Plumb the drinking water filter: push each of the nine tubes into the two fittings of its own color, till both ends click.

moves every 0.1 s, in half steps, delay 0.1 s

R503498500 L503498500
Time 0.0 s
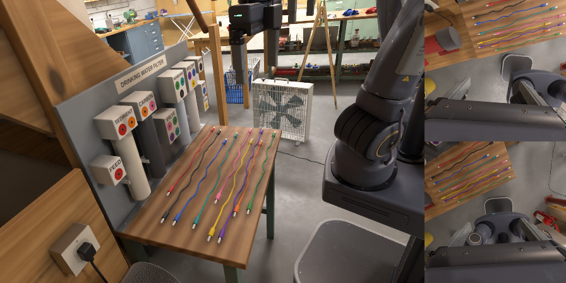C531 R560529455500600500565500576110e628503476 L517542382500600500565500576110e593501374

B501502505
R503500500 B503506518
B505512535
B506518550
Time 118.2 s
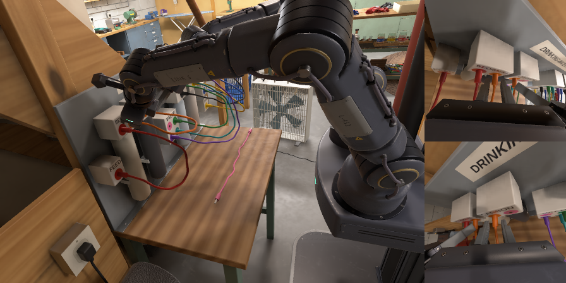C531 R444573428432571481530550581026e555523470 L437572410460571559530450581023e528518338

R576468528502512497500 L541444512492486497500
R593480532505518494500 L551446539491478496500
R604494538506524492500e581454504 L561452556488474496500
R607506540507526490500e579462503 L565466554485470494500
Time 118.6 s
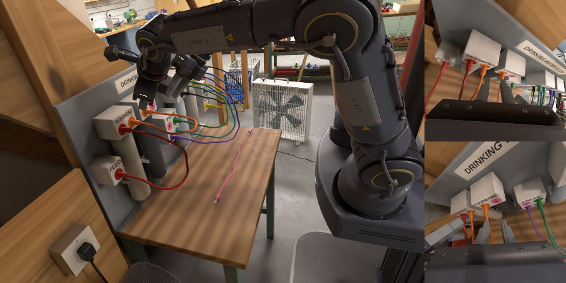C531 R461567434433574490540547579026e569513472 L446561414455575549519454587023e537512341

R606516541507526490500e575468502 L569484545486470492500
R603522542507526490500e569474503 L573502528487470493500
R602528544508528489500 L578520512487470493500
R601534545507528487500 L582536495487470493500
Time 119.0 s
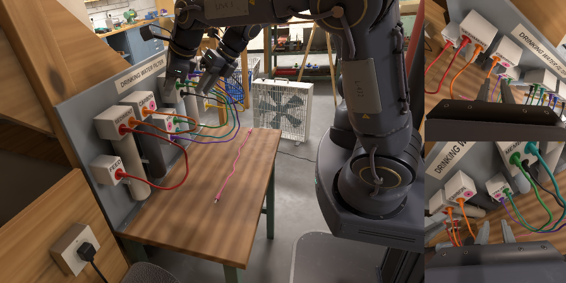C531 R484571443438578507558540571026e586505473 L461559422450581530497463593023e544506348

R595542546507526487500 L580550484489470492500
R591550551507526487500 L579562476487470491500
R585558553507526487500 L574572472487472491500
R576566552505528486500 L565578471487472493500
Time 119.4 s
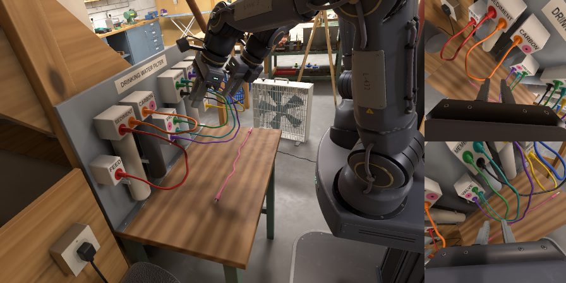C531 R504581454448582522574531559026e598503474 L478571418451586511475473593023e551504349

R566574552506526485500 L556582474487472493500
R559582555508526486500 L546586477487472493500
R549584552507524487500 L533584482489474495500
R543588553507524487500 L526586484491474496500
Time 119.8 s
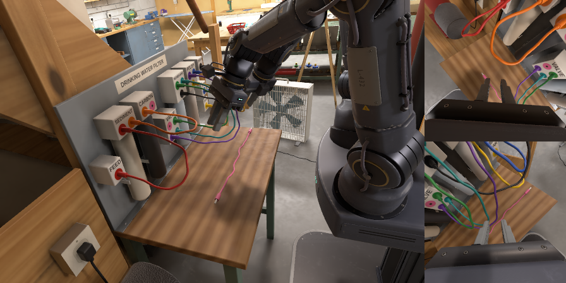C531 R517598465462585535587521545026e598503474 L489589413454588494455483588023e550504353

R536590556507524487500 L521584488491474496500
R532590555505524489500 L514584491491474496500e460520562
R525588558505522489500 L506582492490476497500
R521588560505522489500 L502584494490476497500
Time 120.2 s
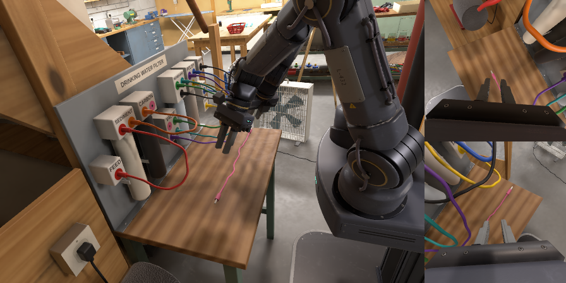C531 R525618477476586544595511529026e586505472 L492608411459589479439491578023e544506366

R517584566507522490500 L497584498488476499500
R512578573509522491500 L490584497488476499500
R504568580509522491500 L484582498489478502500
R497554589507522493500 L478580499490478503500
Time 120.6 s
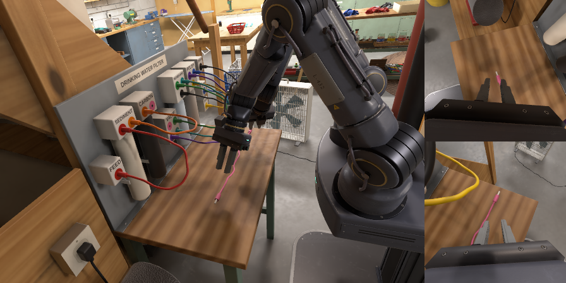C531 R527636493491585552599503513026e568513471 L491626410465586464425498566023e534515383

R493536586507518497500e461540531 L479568502490482503500
R491520575507512500500e473532530 L480556500492486504500
R489512556506508499500 L483546500495490504500
R493510534503504500500 L488532499496494502500
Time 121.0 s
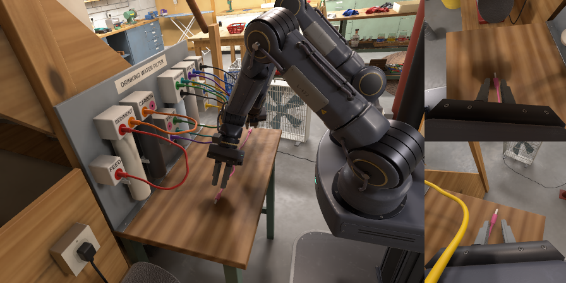C531 R525643510500583556600500501026e558522476 L486641410468583454417500556023e527527397

R498508516502502501500 L496520499
R499502504
hold
hold
hold
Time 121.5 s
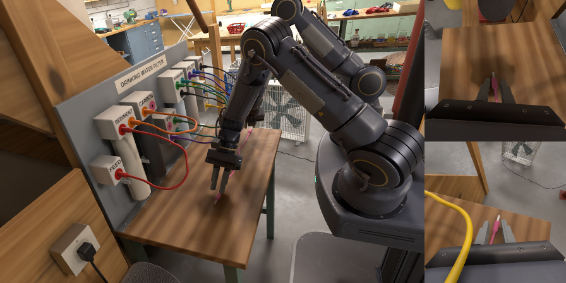C531 R524645514500582557600500499026e556525478 L485645410469582452416500555023e525532401

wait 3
R501500496 L500498497
hold
hold
L501500498
hold
hold
R501506498502502501500 L503510500
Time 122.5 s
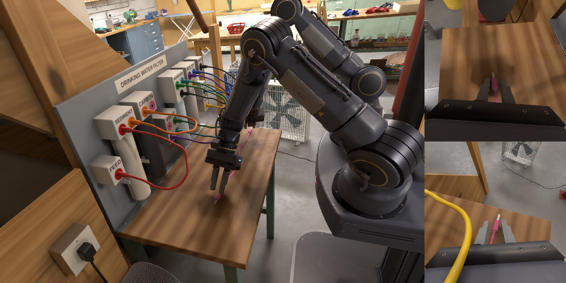C531 R524645513500582557600500500026e555525478 L484645410469582452416500555023e525532401

R501516498 L504520501e491516506
R501524498500502500500 L502526501
R501524498 L500524500502500501500
R501518498 L503518500
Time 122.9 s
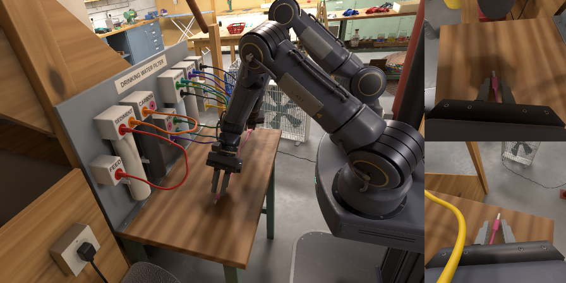C531 R524648513501582557600500498026e553527477 L485648410469582452416500555023e524534402

R501512498 L503512500
R501506498 L501506498
hold
hold
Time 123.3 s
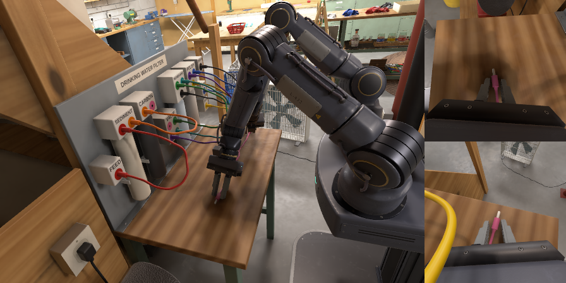C531 R524651513501582557600500498026e551530477 L485651411468582452416500555023e523536404

R501500498500500500474 L501502498500500500477
hold
hold
hold
R500500500
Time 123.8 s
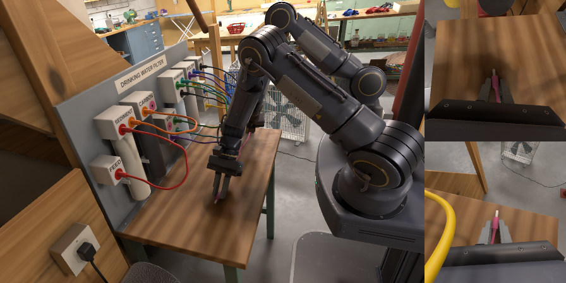C531 R524651513501582558600500498013e551530477 L485651411468582452416500555013e523536404

L498502499
R503492500 L498492499
R505478496 L498476496
R514470483501500498500 L497456490499500502500
